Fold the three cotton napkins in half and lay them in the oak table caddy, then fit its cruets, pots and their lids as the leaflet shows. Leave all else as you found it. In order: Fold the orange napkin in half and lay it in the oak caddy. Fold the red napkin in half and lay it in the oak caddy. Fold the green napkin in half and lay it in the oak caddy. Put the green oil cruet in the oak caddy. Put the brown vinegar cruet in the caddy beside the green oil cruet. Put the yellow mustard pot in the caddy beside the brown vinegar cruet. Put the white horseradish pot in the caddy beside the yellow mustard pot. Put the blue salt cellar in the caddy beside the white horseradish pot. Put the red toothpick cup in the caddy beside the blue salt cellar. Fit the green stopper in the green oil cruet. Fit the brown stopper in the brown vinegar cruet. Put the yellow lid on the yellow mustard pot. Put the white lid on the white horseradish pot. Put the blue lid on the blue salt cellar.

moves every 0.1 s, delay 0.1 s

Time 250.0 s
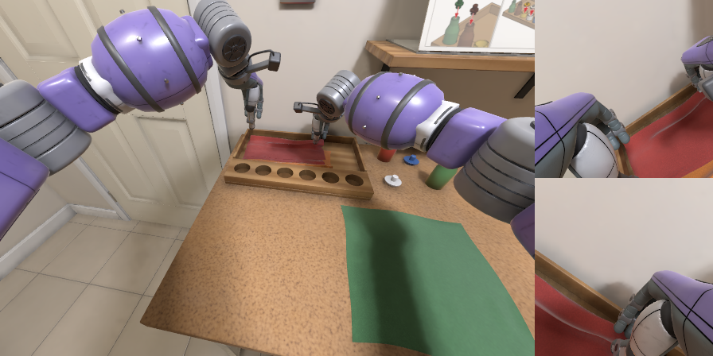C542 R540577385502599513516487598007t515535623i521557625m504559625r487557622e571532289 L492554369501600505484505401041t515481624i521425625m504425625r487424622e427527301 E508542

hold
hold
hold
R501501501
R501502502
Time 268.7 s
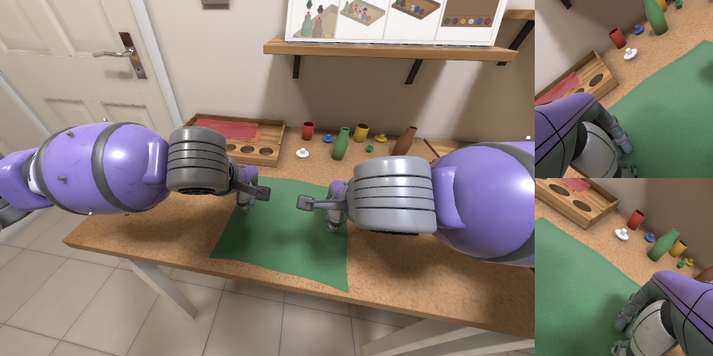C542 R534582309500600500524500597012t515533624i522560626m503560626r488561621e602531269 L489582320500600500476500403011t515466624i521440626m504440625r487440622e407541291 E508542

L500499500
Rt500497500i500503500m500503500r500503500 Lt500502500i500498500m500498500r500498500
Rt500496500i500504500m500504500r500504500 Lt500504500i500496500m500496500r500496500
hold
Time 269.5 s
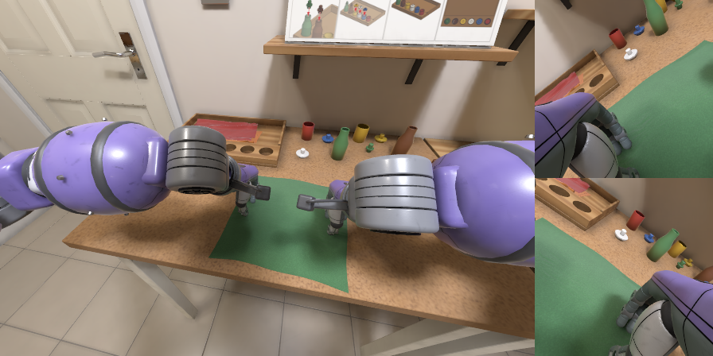C542 R534581309500600500524500597024t515528624i521567625m504567625r488567621e602531269 L489581320500600500476500403024t515473625i521433626m504433625r487433622e407540291 E508542

Rt500495500i500504500m500504500r500504500 Lt500505500i500496500m500496500r500495500
Rr500504500 L500500499
hold
hold
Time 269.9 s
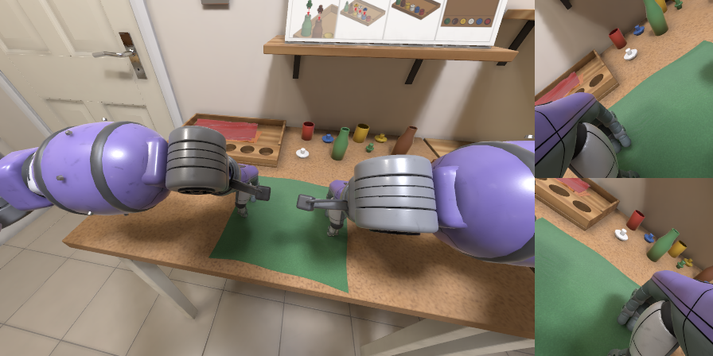C542 R534582309500600500524500597032t515523624i521571625m504570625r488571621e602531269 L489581320500600500476500403032t515477624i521430626m504429625r487429622e407540291 E508542

hold
Rt500497500i500503500m500503500r500503500 Lt500502500i500498500m500498500r500499500
Rt500495500i500505500m500505500r500505500 Lt500505500i500495500m500495500r500495500
R500499500
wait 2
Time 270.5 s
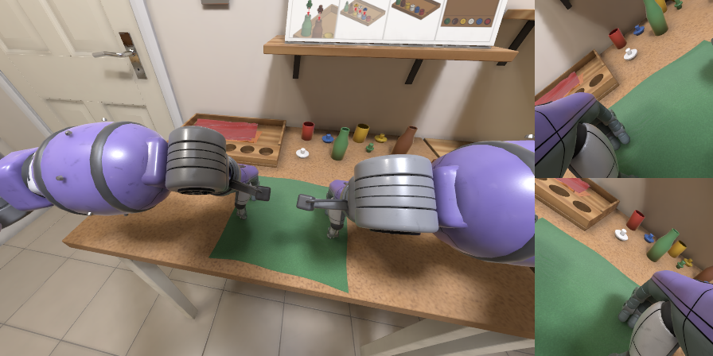C542 R534581309500600500524500597042t515519624i521575625m504575625r488576621e602531269 L489581320500600500476500403042t514482624i521425626m504425625r487424622e407540291 E508542

hold
Rt500497500i500503500m500503500r500502500 Lt501502500i500498500m500499500r500499500
Rt500496500m500504500r500503500 Lt501503500i500496500m500497500r500497500
Ri500503500
Lt500502500
Rt501498500i500502500m500501500r500502500 Lt500502500i500499500m500498500r500498500
Li500499500
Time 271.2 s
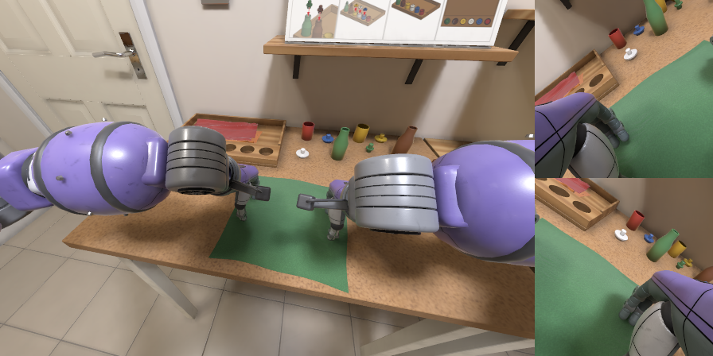C542 R534581309500600500524500597051t515514624i521580625m504580625r487580621e602531269 L489581320500600500476500403050t515486624i521421626m504421625r487420622e407540291 E508542

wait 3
R500501500
hold
R500502499 L500502499
R500503499 L500504499
R500505498 L500505499
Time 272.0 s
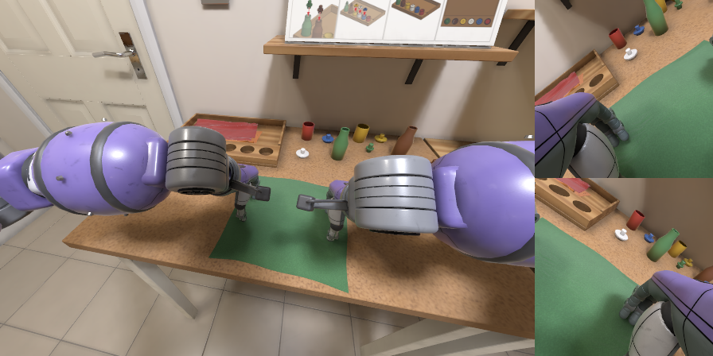C542 R534582309500600500524500597052t515513624i521580625m504580625r487581621e602531269 L489582320500600500476500403051t515486624i521420626m504420625r487419622e407541291 E508542

R500506498 L500505499
R500505498 L500505499
R500504499 L500504499
R500503499 L500503500
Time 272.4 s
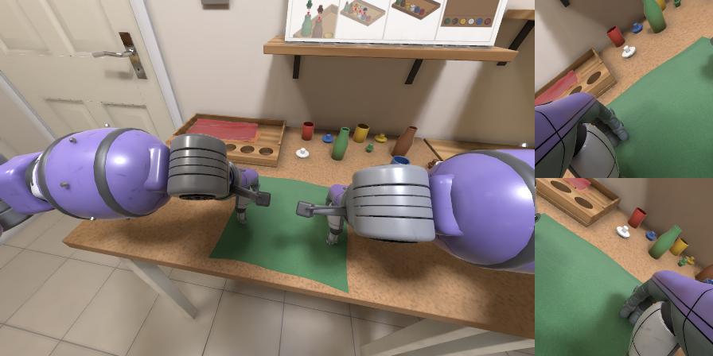C542 R534584308500600500524500597052t515513624i521580625m504580625r487581621e603533269 L489584320500600500476500403051t515486624i521420626m504420625r487419622e407542291 E508542

R500502499499501500500
L500501500
hold
Rm500500501
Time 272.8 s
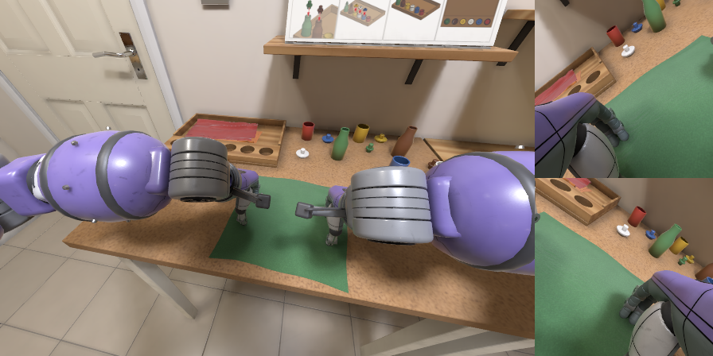C542 R534584308500600500525500597053t515513624i521581625m504580625r487581621e602533269 L489584320500600500476500403051t515486624i521420626m504420625r487419622e407542291 E508542

hold
Rt500502500i500498500m500498500r500498500 Lt500499500r500502500
Rt500505500m500499500r500495500 Lt500495500i500503500m500501500r500506500
Rt500510500i500495500m500498500r500495500 Lt500491499i500505499m500502500
Rt500514498i500493499m500496499r500496500
Rt501513498i500491499m500495499r500497500 Lt500492499i500506500m500504500r500503500
Rt501510498i500491499m500495499r500496500 Li500504500r500503500
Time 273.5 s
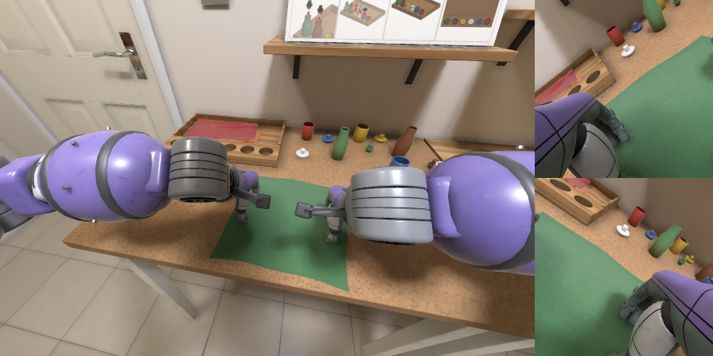C542 R534584308500600500525500597042t515521624i521578625m504579625r488576621e602533269 L489584320500600500476500403041t515479624i521424625m504421625r487425622e407542291 E508542

Rt500504500m500496501r500495500 Lt500504500i500500501m500502500r500499500
Rt500500501i500496500m500497501r500495500 Lt500505501i500499500m500503500
Rt499498501m500498501r500496500 Lt500503501i500501500r501500500
Rm500497500r500496500 Lt500498500i500502500m500501500r500505500
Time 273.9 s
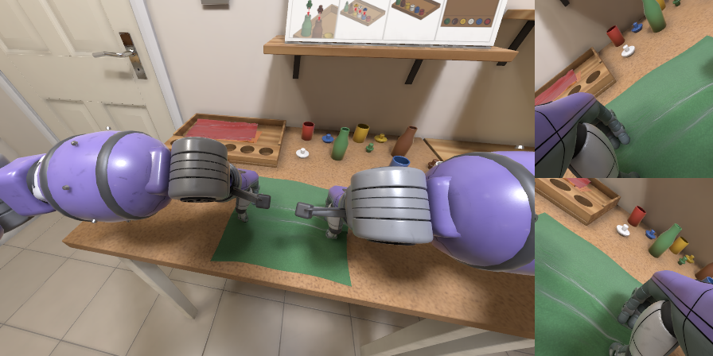C542 R534584308500600500525500597028t516530623i521571625m504574625r488571621e602533269 L489584320500600500476500403039t515479624i521426625m504424625r487425622e407542291 E508542

Lt500491499i500506500m500501500
Rt500499500 Lt501482496i500511498m500504499r500504500
Rt500501500i500498500m500498500r500499500 Lt502475493i500516496m500507498r500502500
Rt500505499i500496500m500497500 Li500513496m500508498r500503500
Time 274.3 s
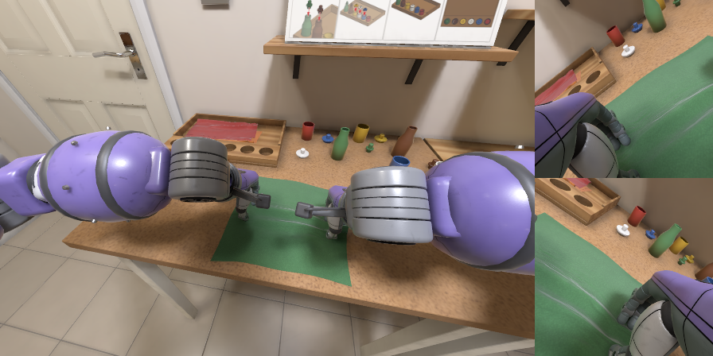C542 R534584308500600500525500597028t515528623i521570625m504572625r488567621e602533269 L489584320500600500476500403028t515472623i521430625m504426625r487430622e407542291 E508542

Rt501511498i500492499m500495500 Lt499510503i500496502m500500501r500502500
Rt501517495i500488497m500494498r500499500 Lt498517506m500498502
Rt502516495i500488497m500493498r500498500 Lt498515506i500494503m500499502r500502500
R500501500t501510497r500496500 Lm500504501
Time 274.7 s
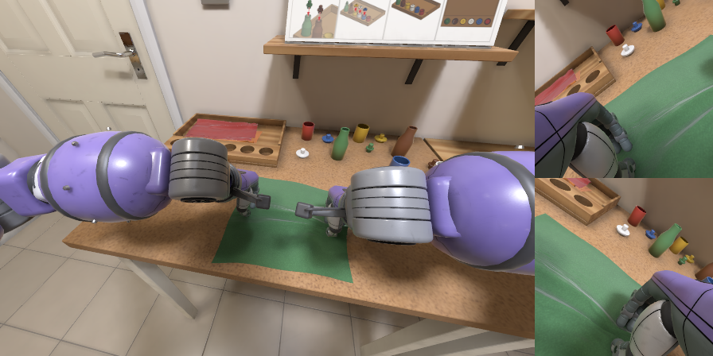C542 R534584308500600500525500597013t516538621i521563624m504567624r488566621e602533269 L489584320500600500476500403018t515467623i521436625m504431625r487433622e407542291 E508542

Ri500496500m500496500r500496500 Lt500496500i500502500m500501500r500505500
Rr500496500 Lt501487497i500507498m500504499r500505500
Rt500504499i499495499m500497500r500497500 Lt502480494i500511497m500505498r500505500
Rm500497500r500497500
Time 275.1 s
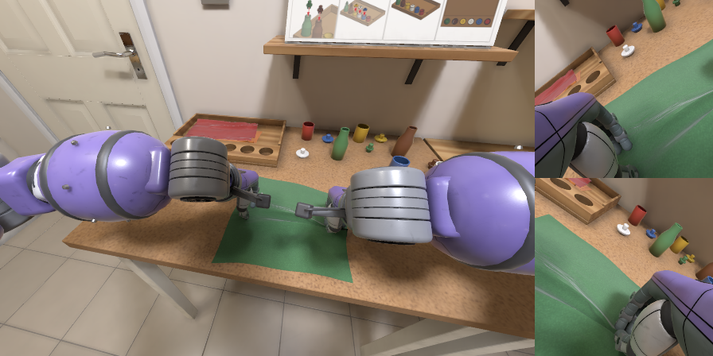C542 R534585308500600499525501597000t517545619i521558623m504561623r488562621e602533269 L489584320500600500476500403017t515468624i521437625m504433625r487437622e407542291 E508542

Rt500503499i500496499 Lt501491497r500502500
Rt500505499i500494499m500498500r500498500 Lt500497499i500503499m500502500r500502500
Rr500498500 Lt499512504i500496502m500502502r500500499
Rt500504499r500498500 Lr500499500
